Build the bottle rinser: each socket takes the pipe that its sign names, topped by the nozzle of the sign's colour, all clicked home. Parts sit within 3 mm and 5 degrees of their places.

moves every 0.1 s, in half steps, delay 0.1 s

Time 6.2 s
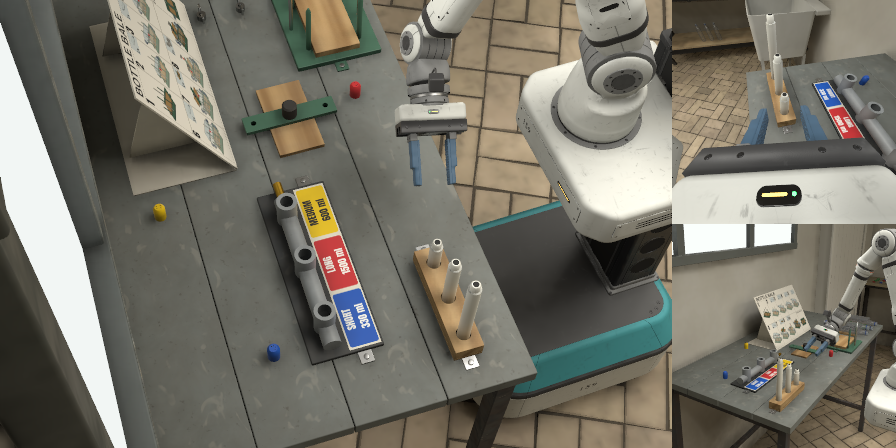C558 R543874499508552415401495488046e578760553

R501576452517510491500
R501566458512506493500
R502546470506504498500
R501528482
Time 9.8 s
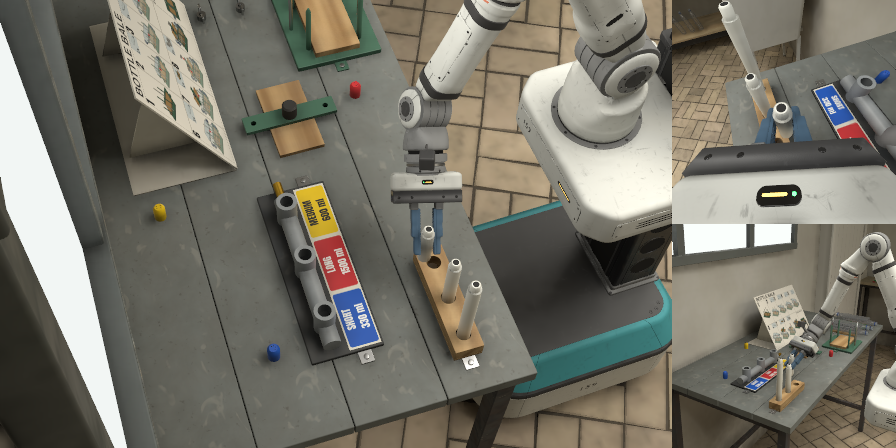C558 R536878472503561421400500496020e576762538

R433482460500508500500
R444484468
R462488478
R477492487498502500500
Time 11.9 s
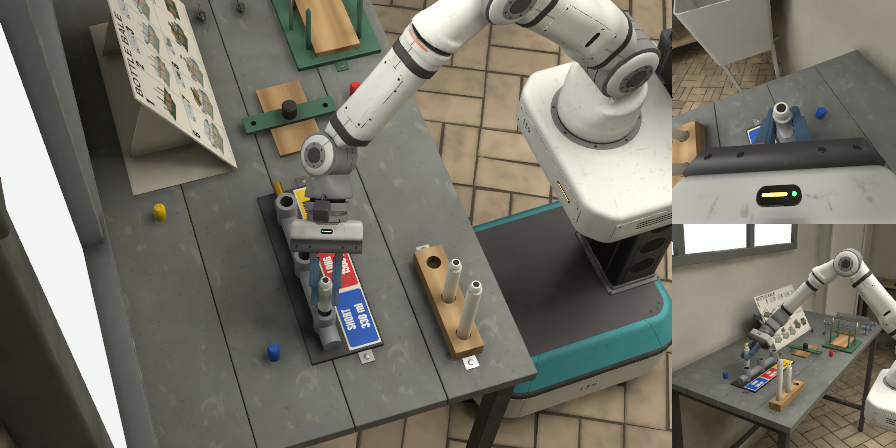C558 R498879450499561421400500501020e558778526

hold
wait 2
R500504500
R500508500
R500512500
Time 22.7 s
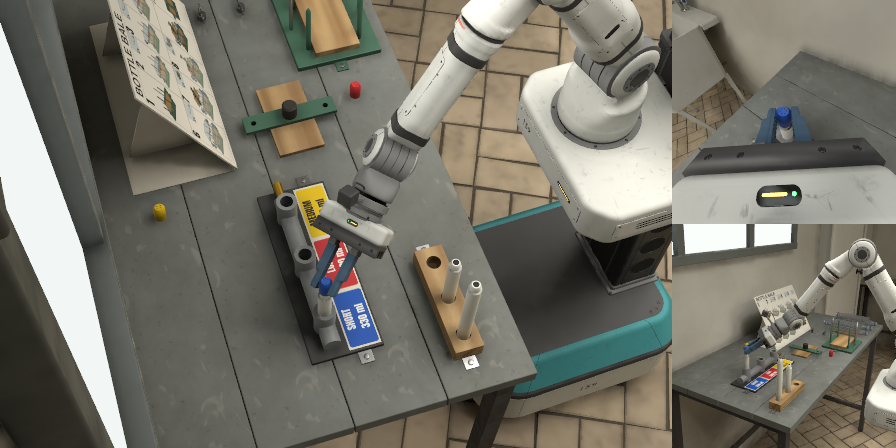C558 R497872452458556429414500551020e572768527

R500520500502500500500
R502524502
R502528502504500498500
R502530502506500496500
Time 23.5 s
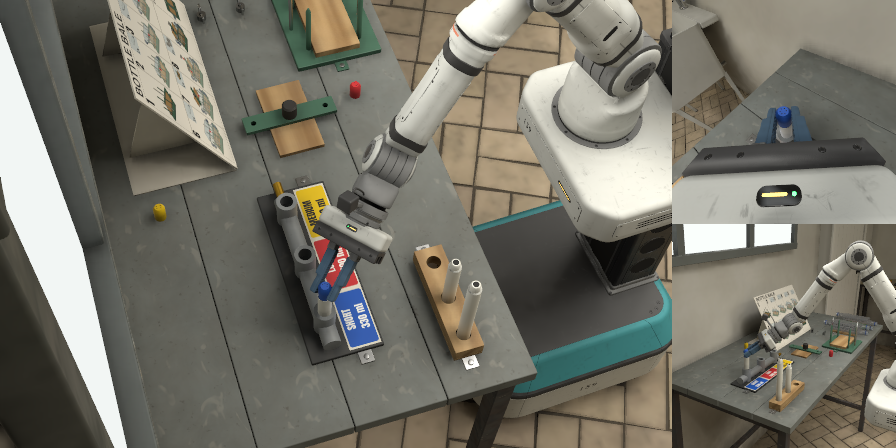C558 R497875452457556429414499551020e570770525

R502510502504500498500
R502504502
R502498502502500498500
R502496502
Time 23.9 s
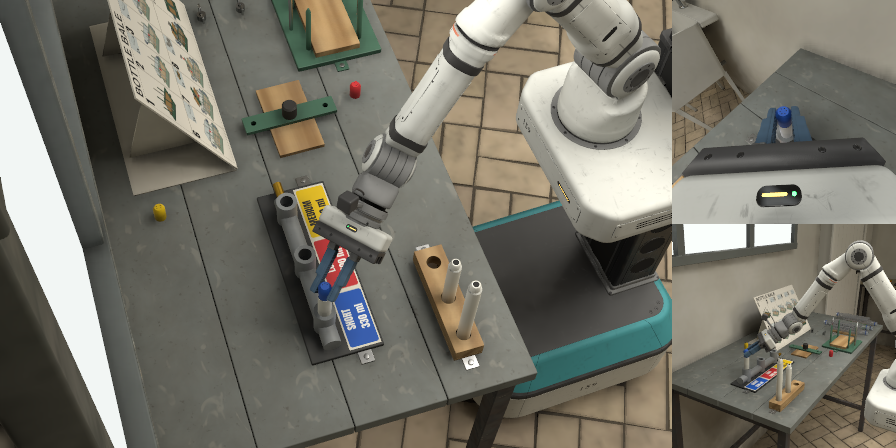C558 R497875452458556429414499551020e571769526

hold
hold
R502496502500500500526
R502498502
hold
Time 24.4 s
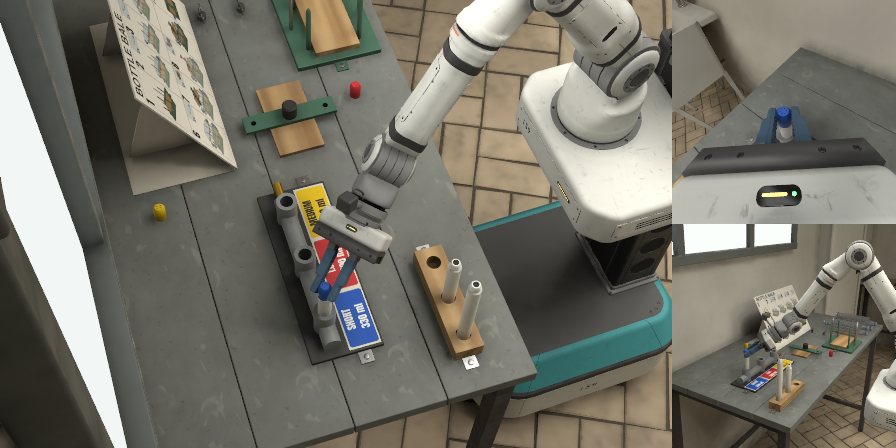C558 R497875452458557429414499551022e571769526

hold
hold
hold
R502494506
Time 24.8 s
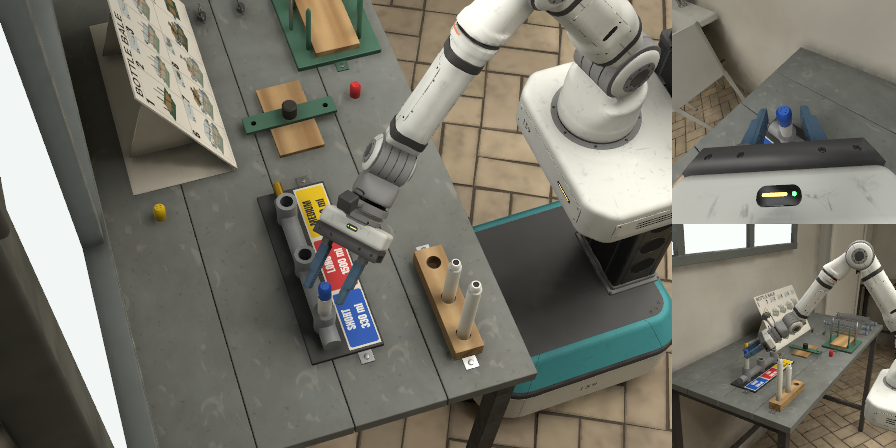C558 R497875452458557429414499551046e571769526

R507486514
R516470525
R524456534500502500500
R544446533502504496500
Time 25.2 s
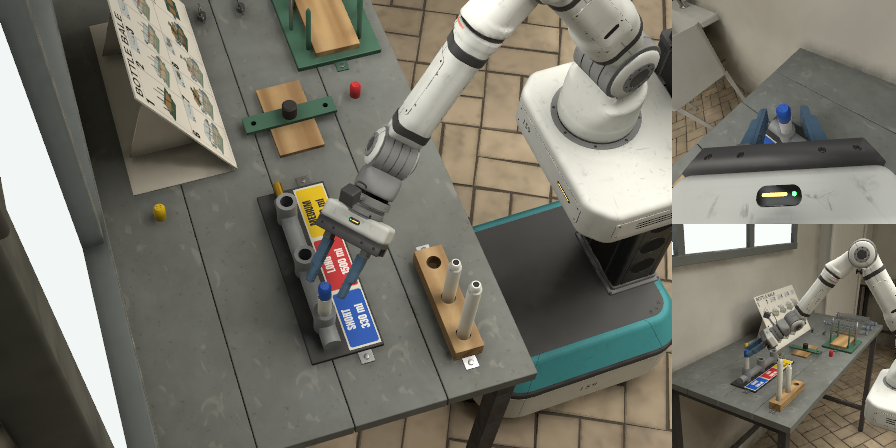C558 R499871455458557429414499551046e576765530

R566448528503506490500
R586462522507510484500
R596478522513516477500
R602490523514520475500
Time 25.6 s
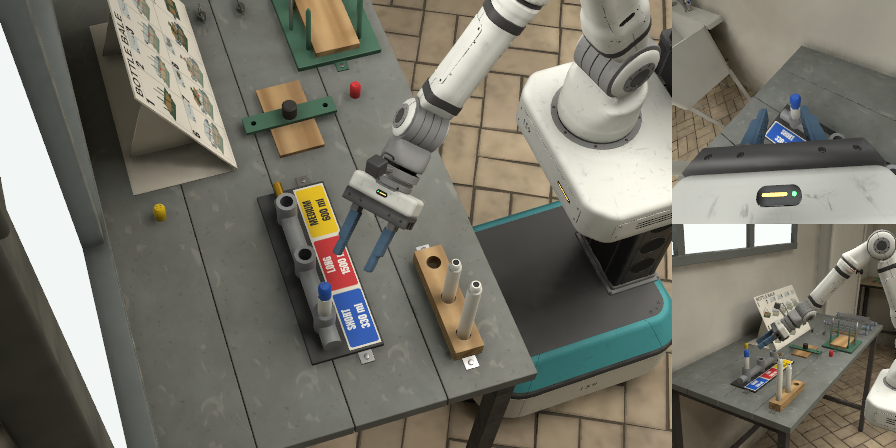C558 R513861461458562434417504556046e592756538

R600494523515522479500
R576498521511518487500
R549498513508512493500
R533502508506508496500
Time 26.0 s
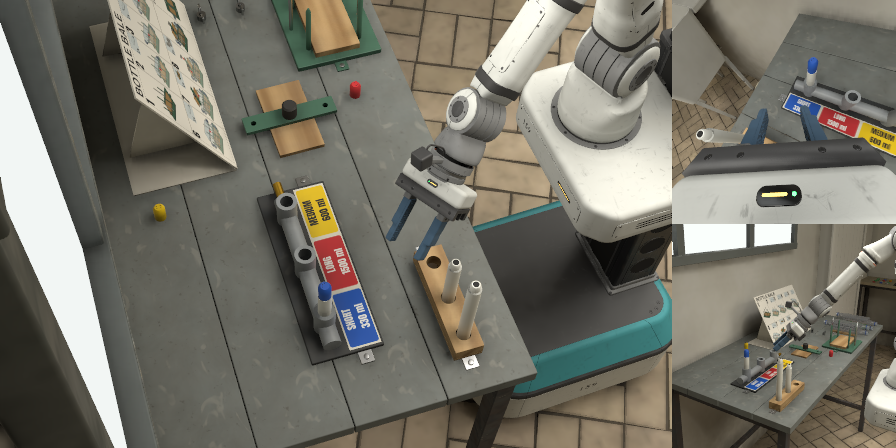C558 R531860466458573446427508568046e605753544

R530502506506508496500
R533500508504508498500
R530498506504508498500
R533500508504508498500
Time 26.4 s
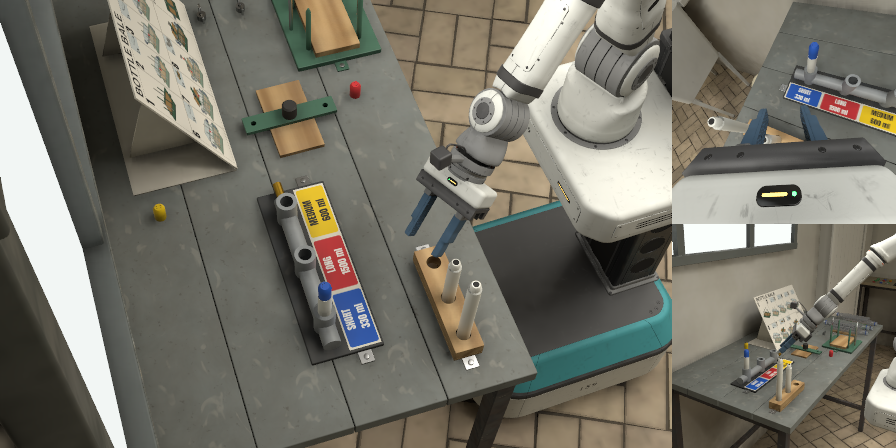C558 R537860468456575451431507572046e609752546

R534500506504508498500
R532498504502508500500
R530496502500508502500
R530496502500508504500
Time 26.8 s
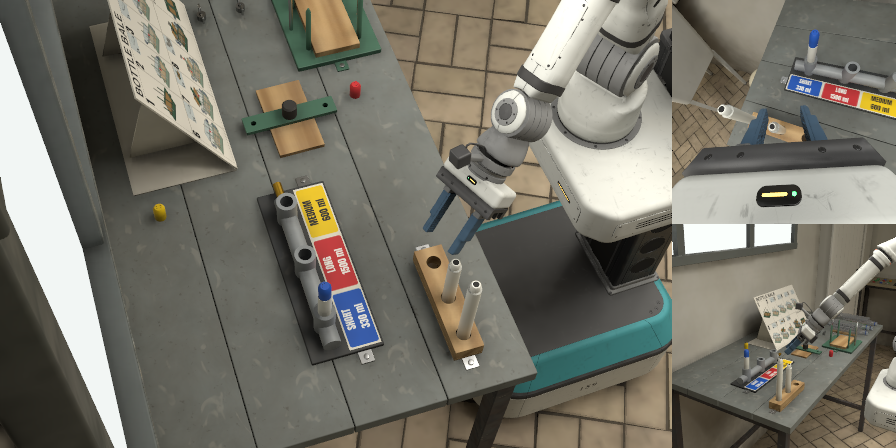C558 R543859469454576455436506576046e613751549

R530496502500508504500
R530494502500508502500
R542498499500510504500
R558502494499512508500
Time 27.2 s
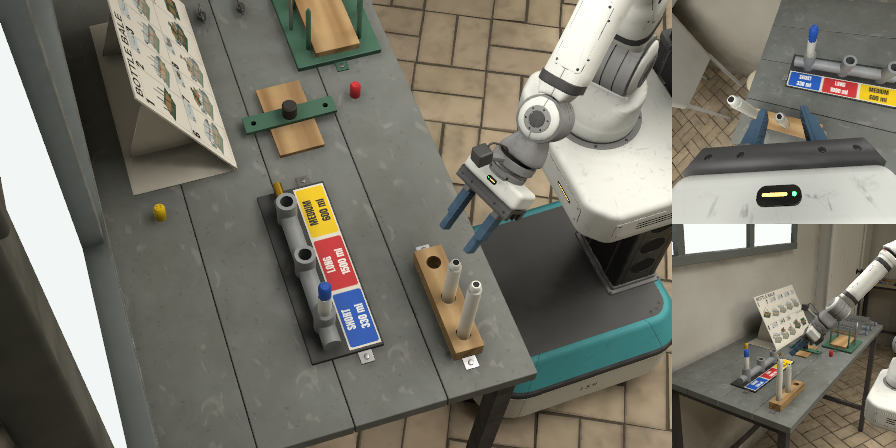C558 R549858469449575458440504580046e616751552

R562512492497514512500
R552528493497516512500
R530544492495520512500
R507554491493522515500
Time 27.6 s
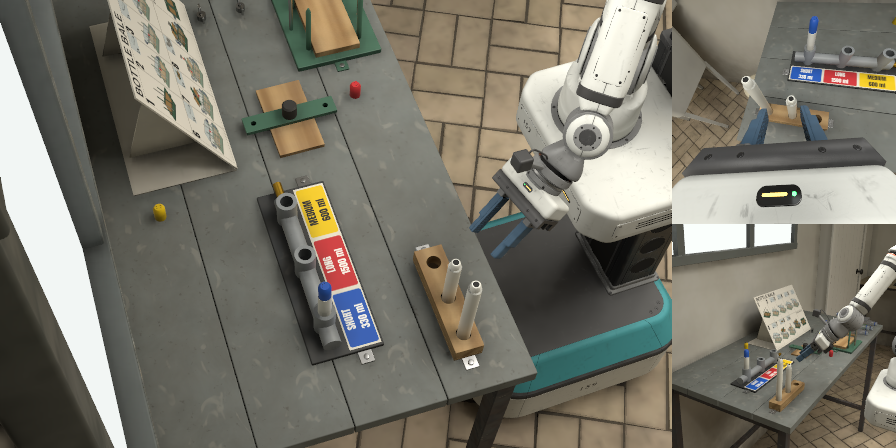C558 R561861468439569462448501586046e616751546

R489560491489522517500
R479564491487522515500
R478568495493518511500
R480570503500514506500
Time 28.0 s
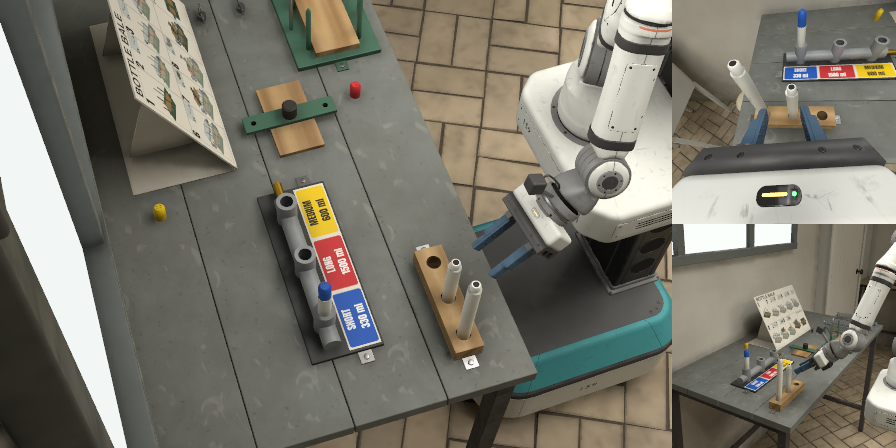C558 R558874466426559467462503592046e611757523

R487558511506508502500
R491542513508504499500
R497524510
hold
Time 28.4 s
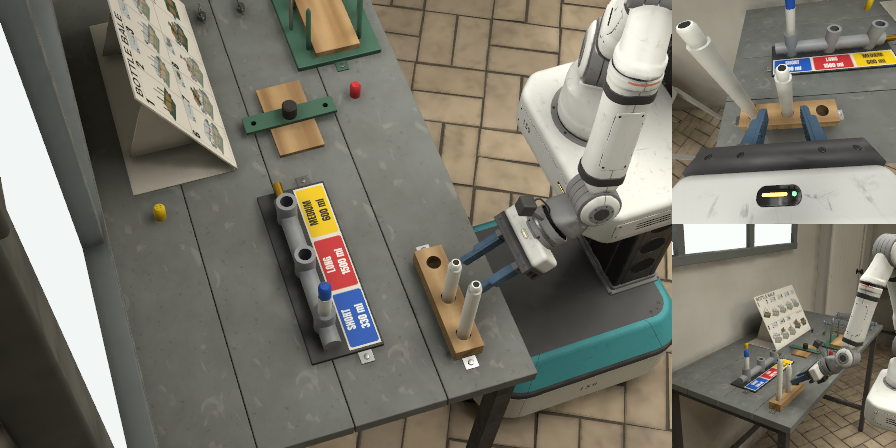C558 R556884468424559473466499594046e608762512

R500502502
hold
hold
R496502498
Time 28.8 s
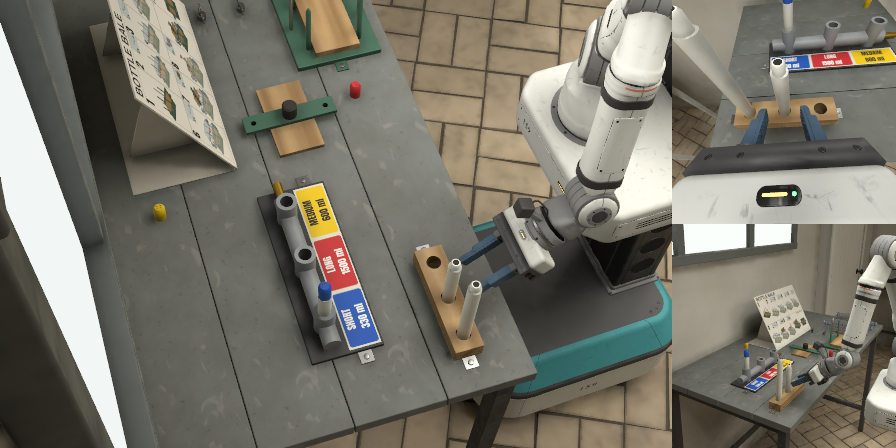C558 R556885468424560474466499594046e608762512

R492504497
R480508493
R467512490
R459516489
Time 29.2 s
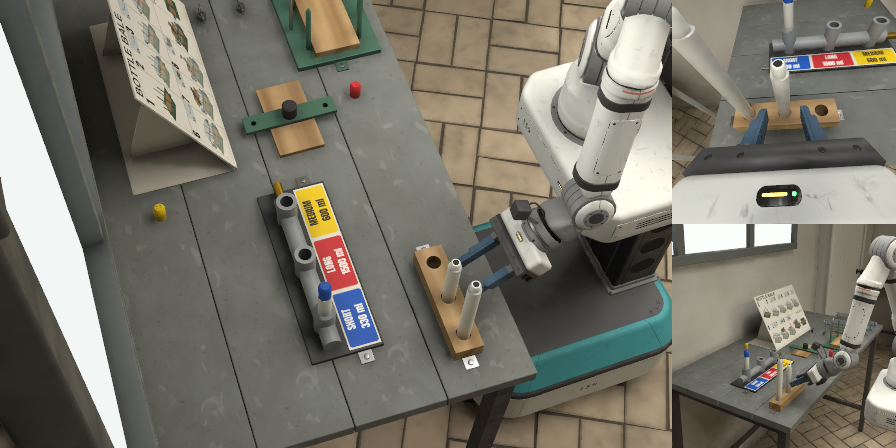C558 R553886467424560474466499594046e605764510

R457518487
R467514488502500500500
R477508491502500500460
R490502497500500500460
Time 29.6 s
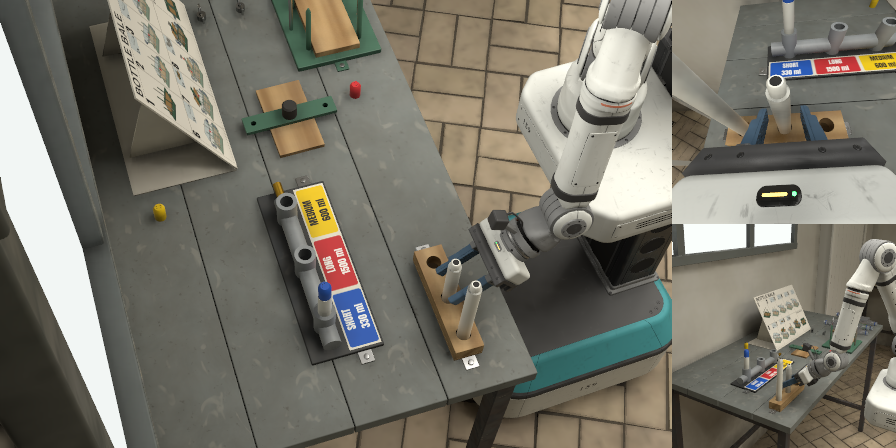C558 R545890464424560474467498594046e600766507

R496502498498500500460
hold
R500500500500500500464
hold
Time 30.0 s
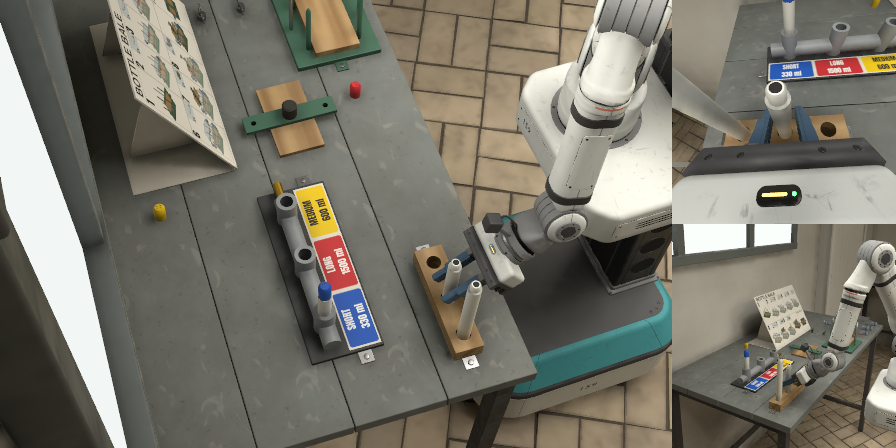C558 R544890464424560474467499594023e599767507

hold
hold
hold
R500490500
R500480500
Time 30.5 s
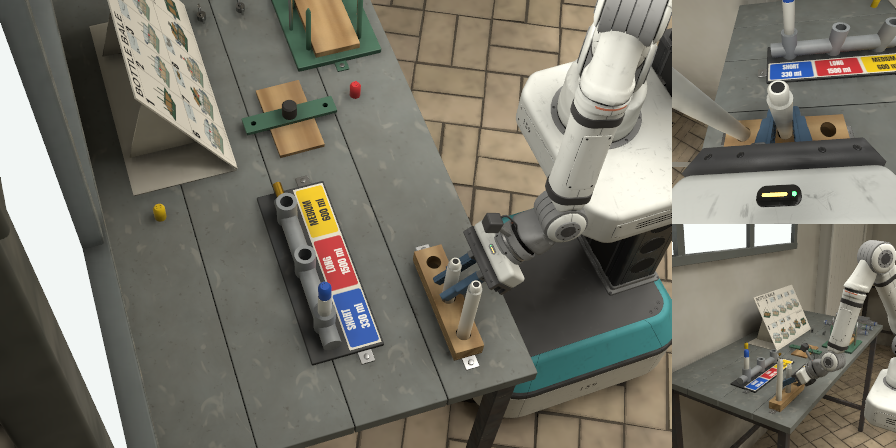C558 R544889464424560474467499594020e600766507

R500464500
R498450502
R488442507500502500500
R477444514500504500500
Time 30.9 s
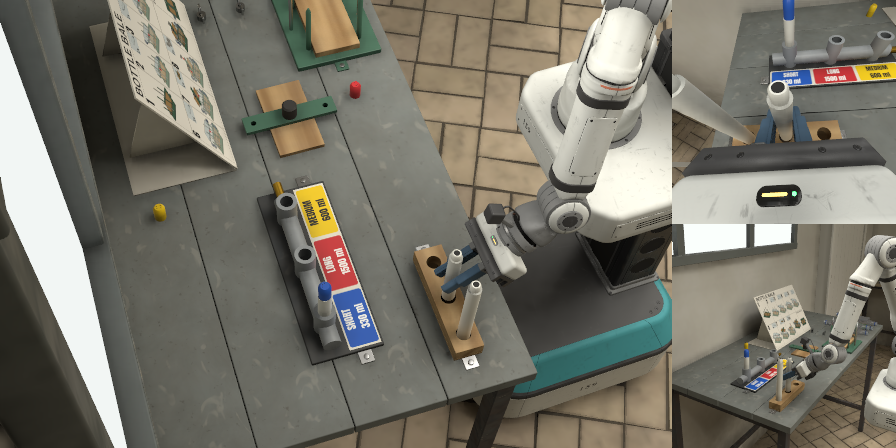C558 R544880465424560474467499594020e603761516

R454458527500508500500
R434474538500510500500
R419486551500514500500
R412488556500518502500
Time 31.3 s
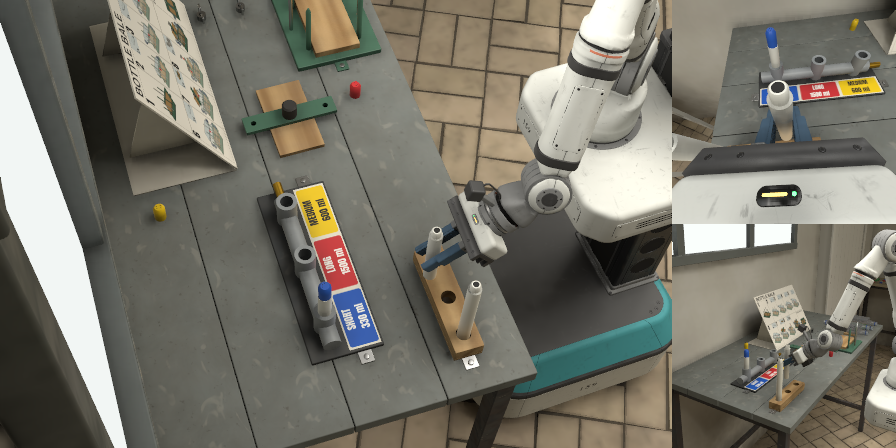C558 R532874472423560479473499596020e600758524

R408490558500520502500
R406490558500520500500
R406490560500520500500
R406488560500520500500
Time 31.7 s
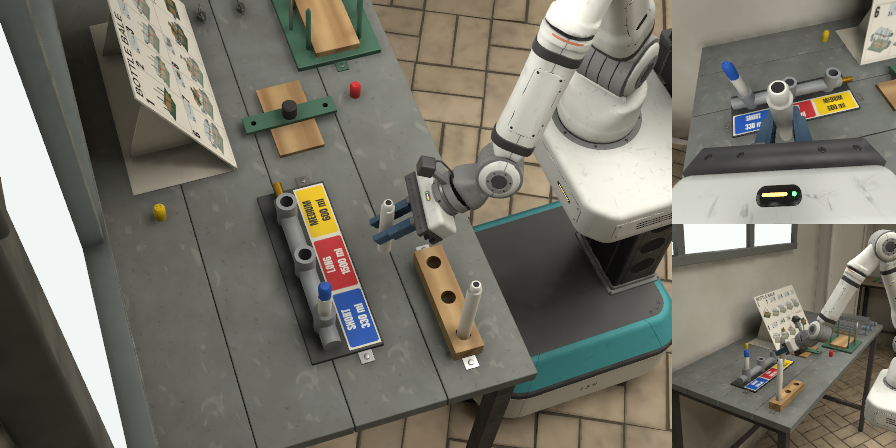C558 R512872484421560490487499599020e593759527

R408488558500522502500
R408488558500522502500
R408488558502520500500
R410490558502518500500
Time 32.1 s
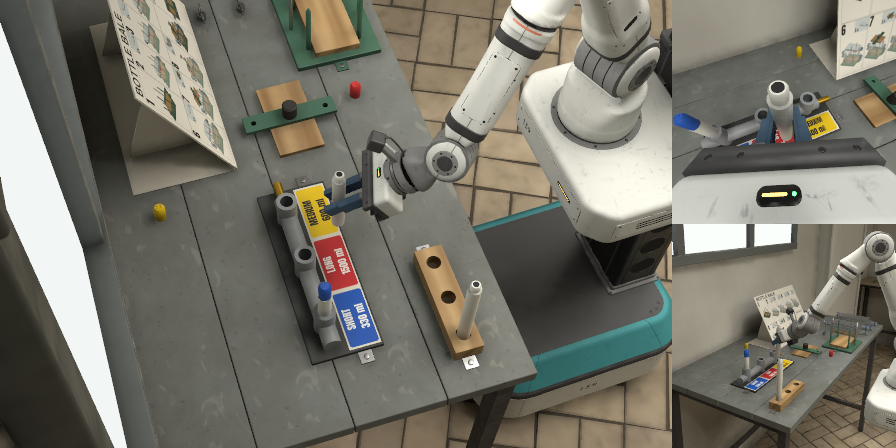C558 R493870496420560502502499600020e584761530

R417492554500514500500
R429496545500510502500
R448506532
R465520520500502500500
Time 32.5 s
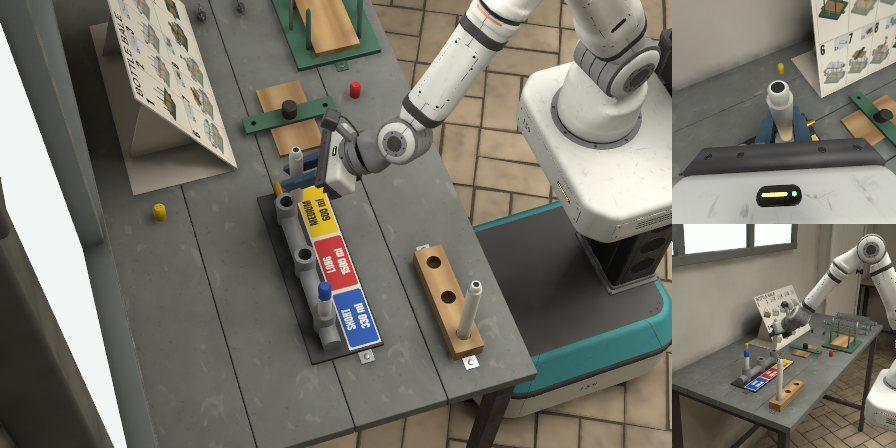C558 R478870505420560509509498600020e577764531

R483526511
R494522504
hold
R502504500
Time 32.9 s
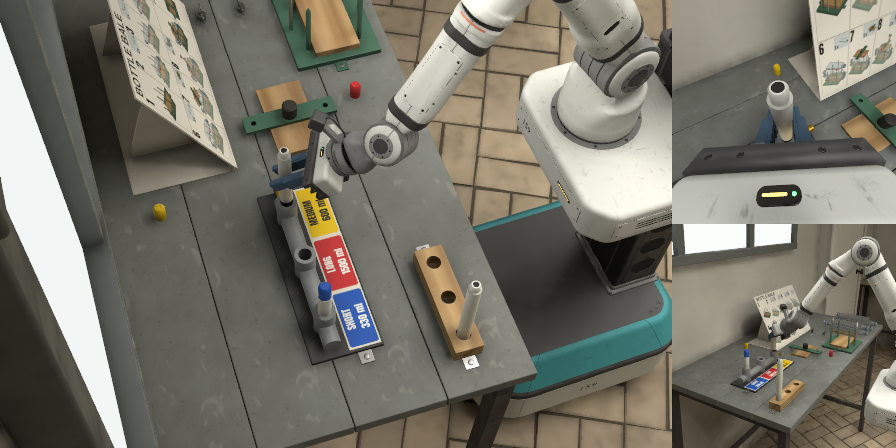C558 R476874506421560509510498600020e573766531

hold
hold
R500504500
R500510500
R500512500
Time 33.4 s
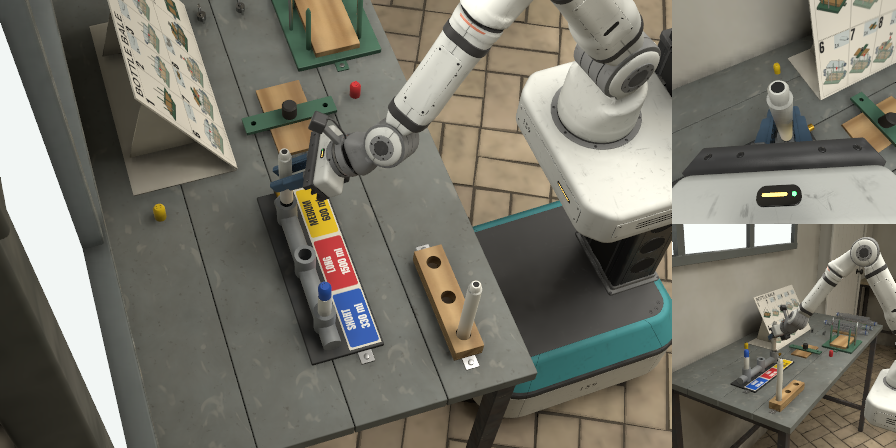C558 R476875506421560509510498600020e572767530

R500514500
R502518500
R500522500
R500524500
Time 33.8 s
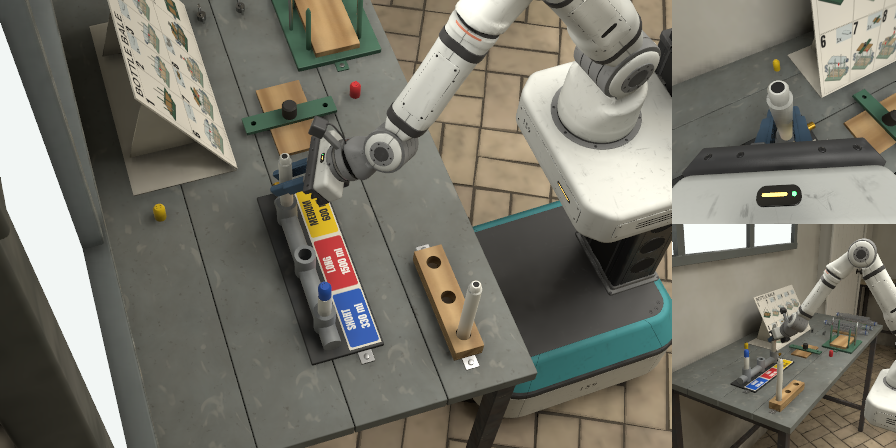C558 R476879506421560509510498600020e570768529

R500524500
R500526500
R500524500500500498500
R498532500500500494500
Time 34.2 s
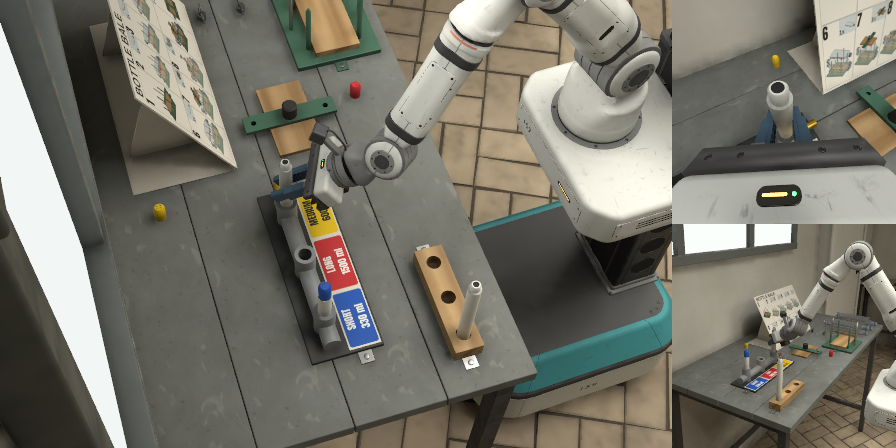C558 R476881506420559509510499600020e568770527

R498538500
hold
R498538500
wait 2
R498528500500500496500
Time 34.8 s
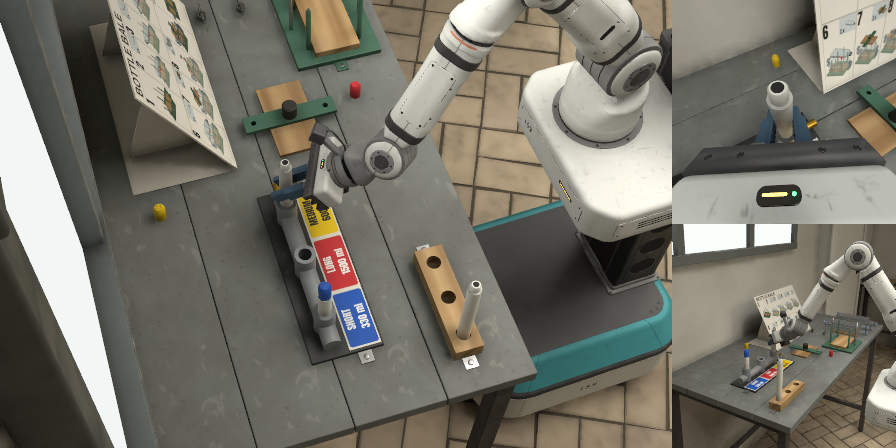C558 R476882506420560509510499600020e567770527

R500518500500500498500
R500506500
R500498500500500500500
R502496500
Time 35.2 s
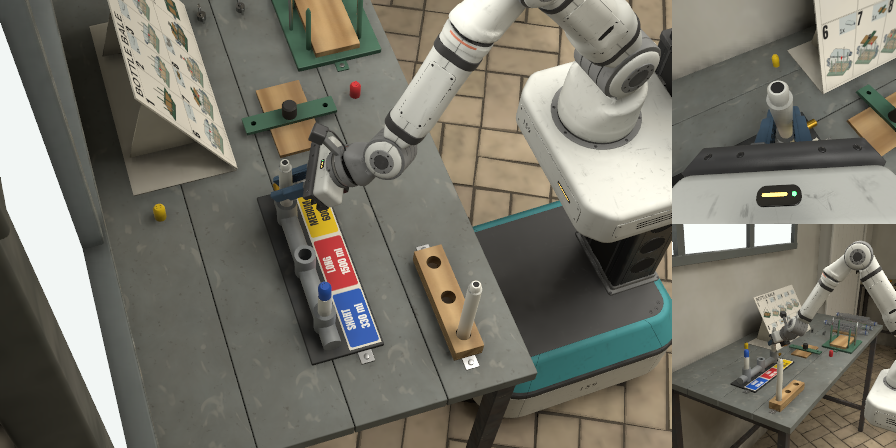C558 R476882506421560509510499599020e568770528

hold
hold
R500498500500500500525
hold
hold
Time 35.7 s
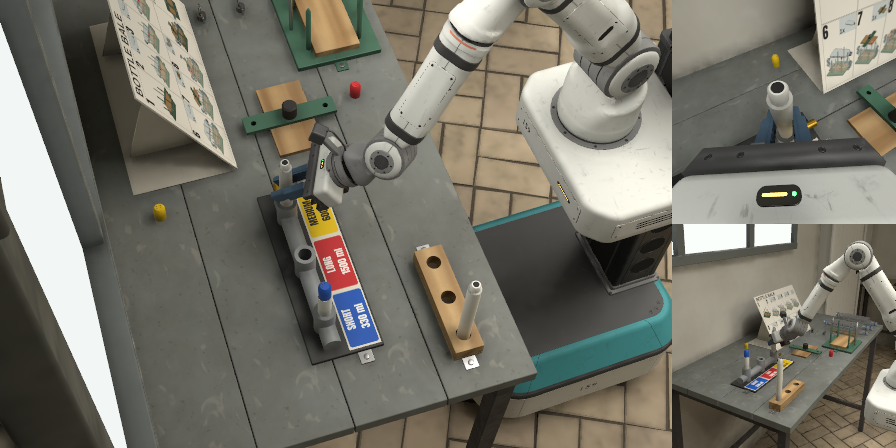C558 R476881506420560509510499600026e568770528

hold
hold
hold
hold
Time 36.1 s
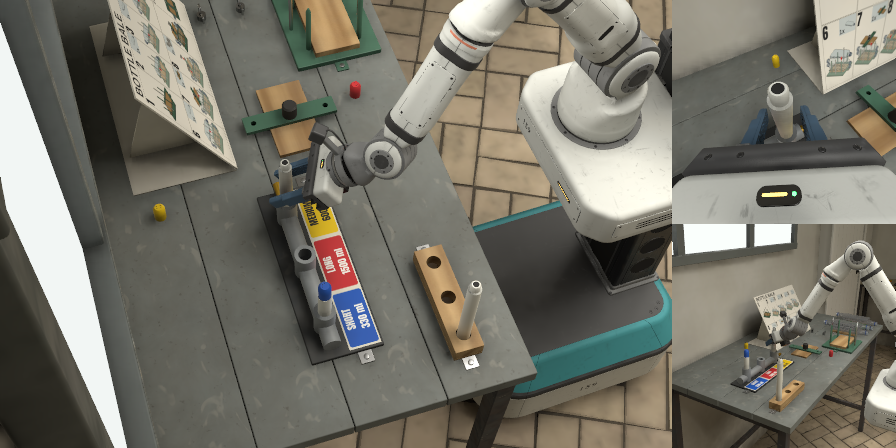C558 R476881506420560509510499600045e568770528

R510498499
R520492499
R538482495
R550476493
R551474483
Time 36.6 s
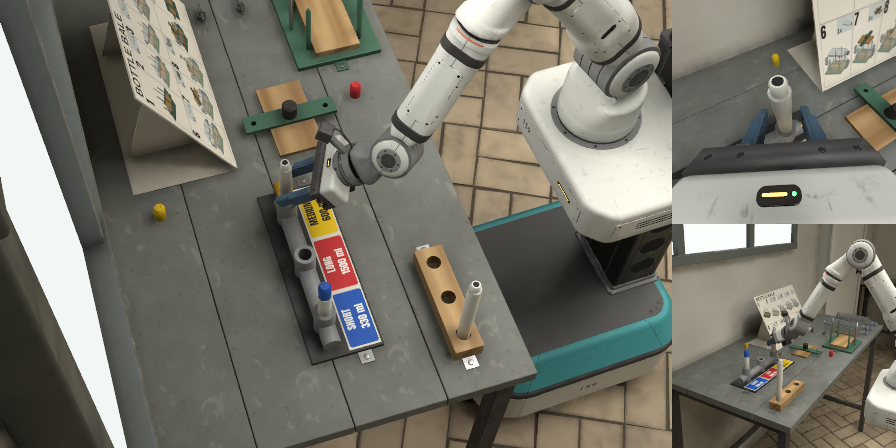C558 R481879506420560509510499600045e574766529

R542474469500502500500
R522478446500506500500
R501482428500510502500
R478484415502516502500
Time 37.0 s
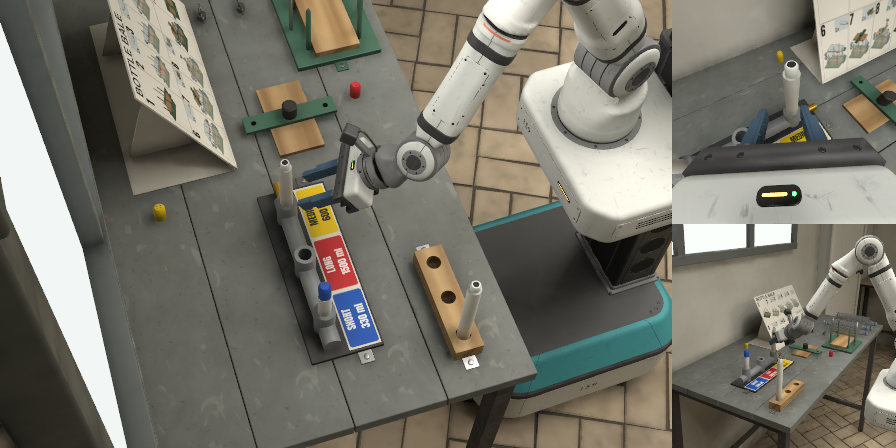C558 R488874498420560511513499599045e579765525

R464486412502520502500
R445486423500522502500
R430490443500522502500
R412494466500522502500
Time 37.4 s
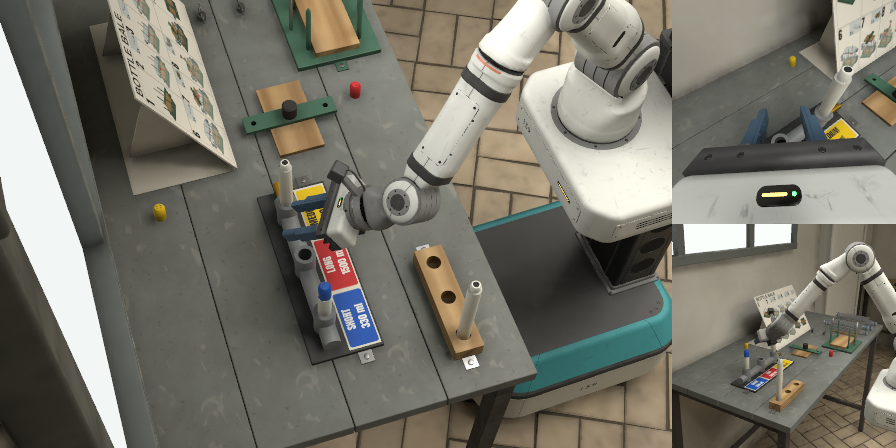C558 R479871481422558523527498596045e573774513

R403500484500520502500
R400510507500520502500
R403520524500522504500
R406532540500522504500
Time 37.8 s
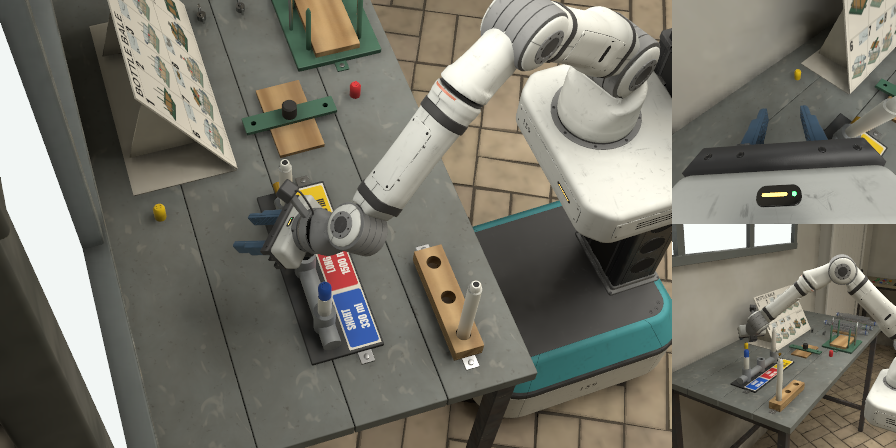C558 R460872479426558535541498591045e560787508

R411540548500522504500
R418546558502522504500
R424550563502522504500
R430554565500522502500
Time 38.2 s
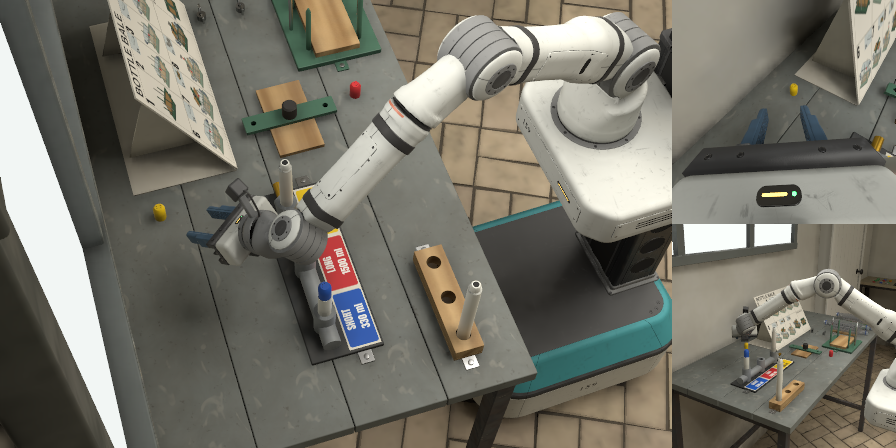C558 R442881489431556547555498583045e547803508

R436554564500518502500
R448548556502512502500
R459538545502506502500
R472524530
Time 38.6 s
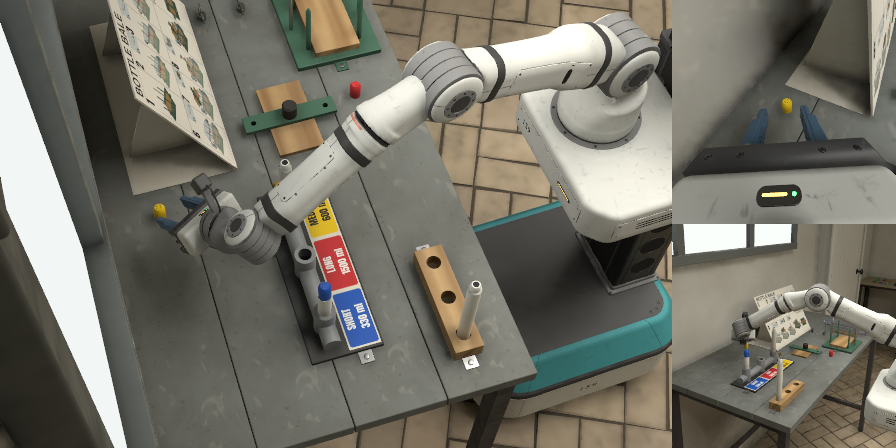C558 R430891501437555555565498576045e537817511

R483516521
R493508509500500500500
hold
hold
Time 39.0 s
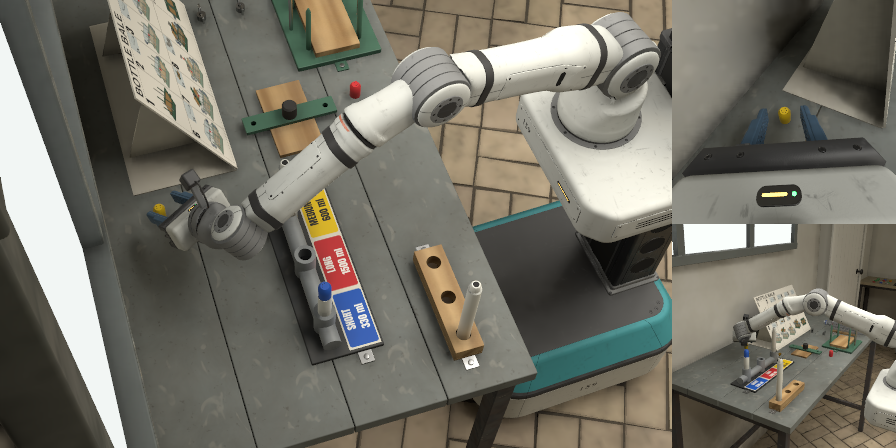C558 R427894505437555556565498576045e536820512

hold
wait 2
R498502502
R496508504
R491520511
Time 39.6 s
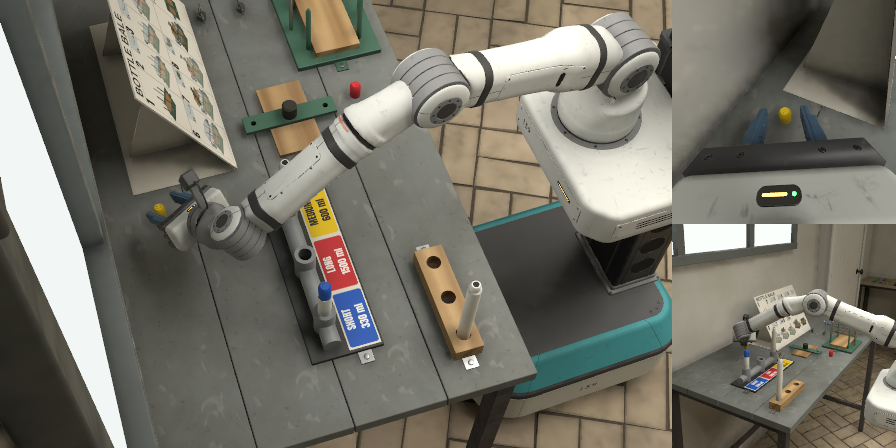C558 R426895505437555556565498576045e535820512

R487530513
R485534517
R485532515
R489522511
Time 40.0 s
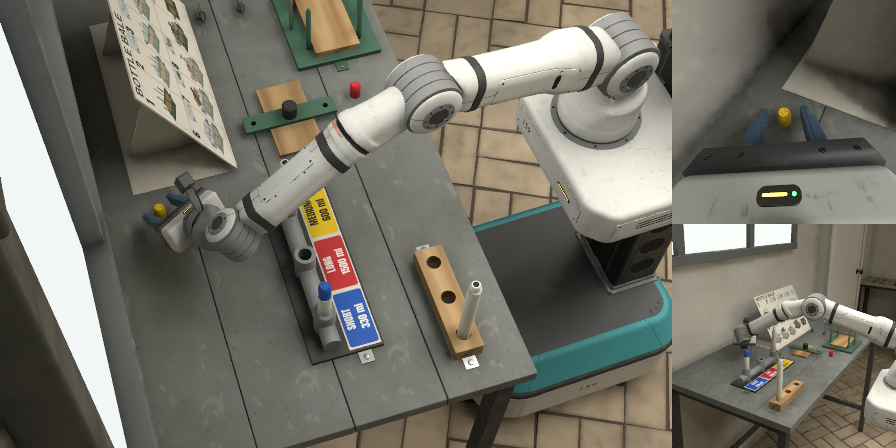C558 R423901508437555556565498576045e533826513

R492514505498500500460
R496504502498500500460
R500504502500500500460
R500502502500500500467
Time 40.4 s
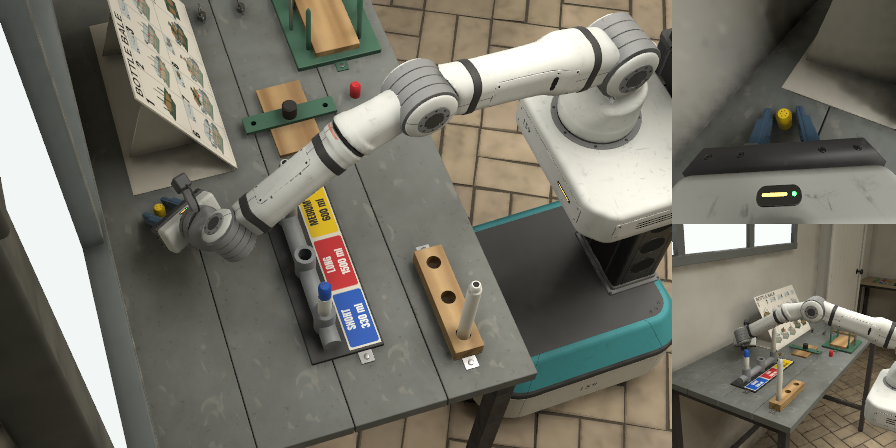C558 R422903509437555555565498576024e532828514

hold
hold
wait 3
R502490500
R502480500
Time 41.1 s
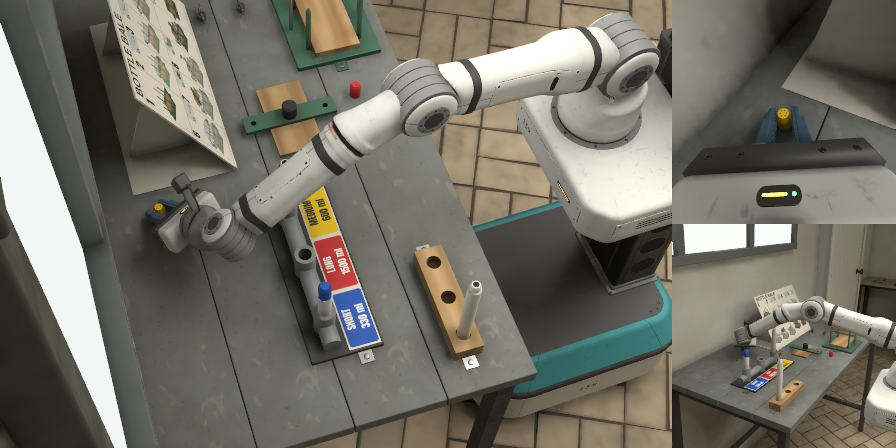C558 R422903509437555555565499576020e532827514

R506460496500498500500
R514446493500494500500
R529428484500486502500
R545418479500478500500
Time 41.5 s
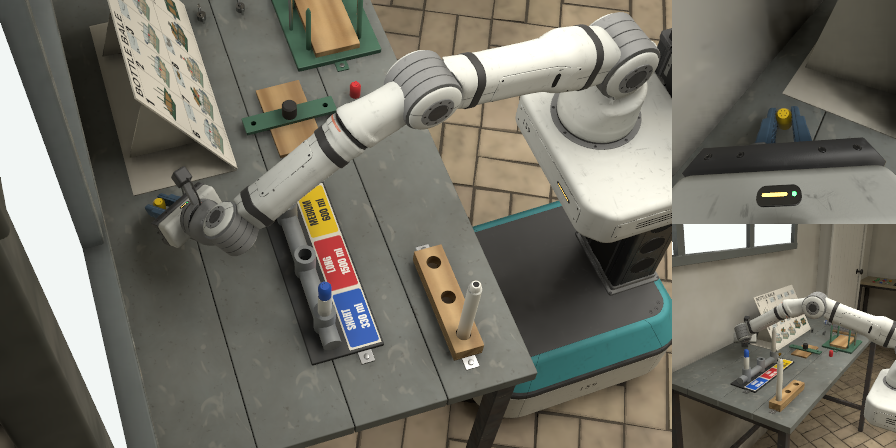C558 R424895508436555553563498578020e536816515

R554412474500472500500
R557412476500468500500
R559414478500466498500
R563416480500464498500
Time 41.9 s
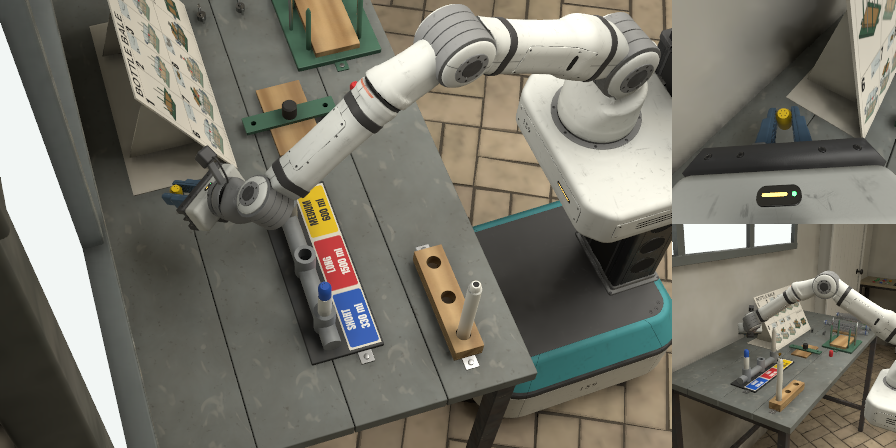C558 R435877503426554539546499589020e548792519

R569418483500464500500
R573424487500464500500
R580428493500466498500
R584436498500466498500
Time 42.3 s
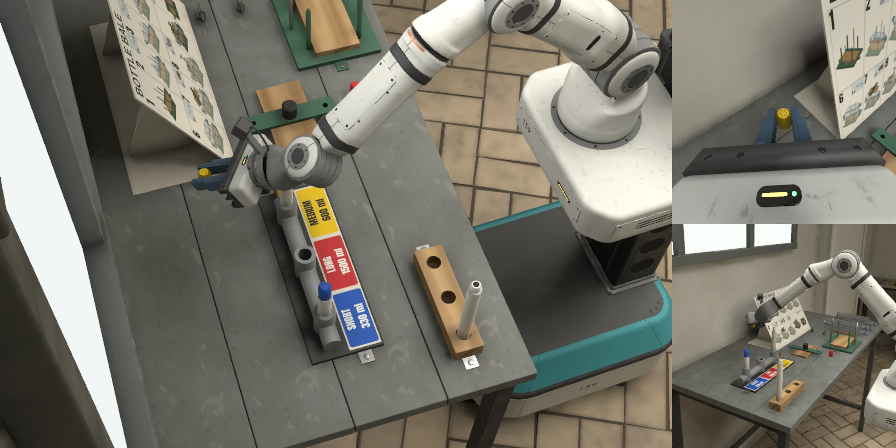C558 R449861500418555519521498598020e565772527

R587448506500466500500
R585462512500470500500
R580478521500476498500
R572492523500484498500
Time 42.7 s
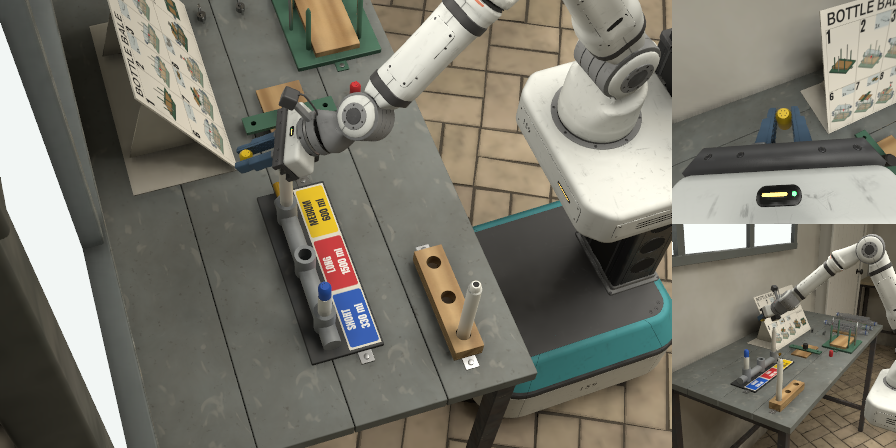C558 R467851501416555500499498600020e581760537

R554512522500490500500
R535526516500496500500
R517530509
R506524504
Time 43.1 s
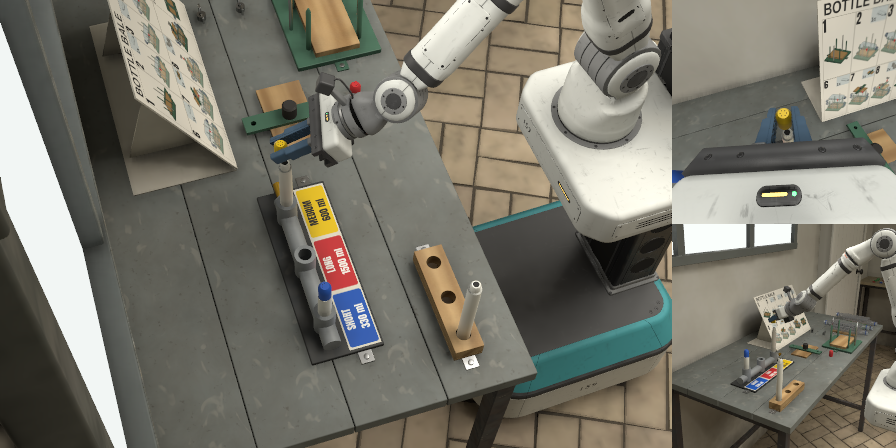C558 R477854505417555495493499600020e586758540

R502512500
hold
R500500500
hold
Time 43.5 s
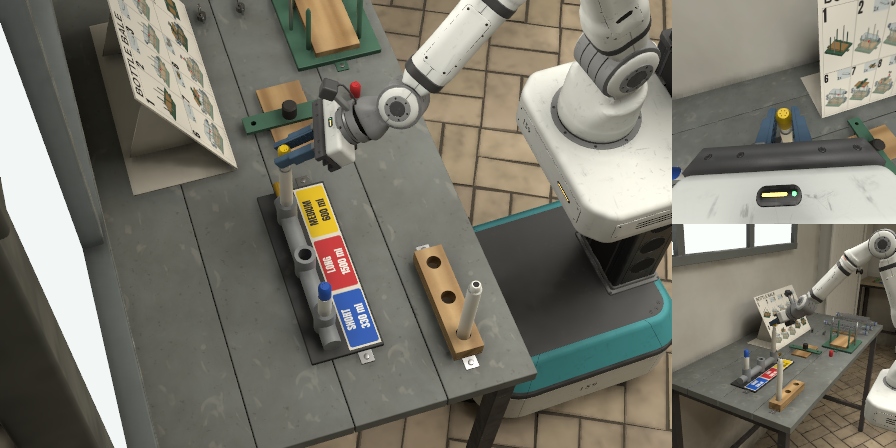C558 R478856506417555495493499600020e585758539

hold
R500504500
R500508500
R500512500
R500514500
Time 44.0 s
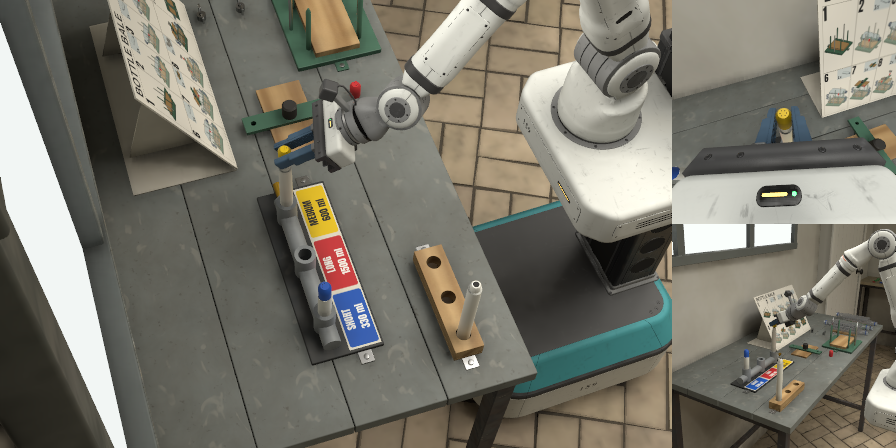C558 R477858505417555495493499600020e584759539

R500516500
R500520500
R500522500500500498500
R500526500
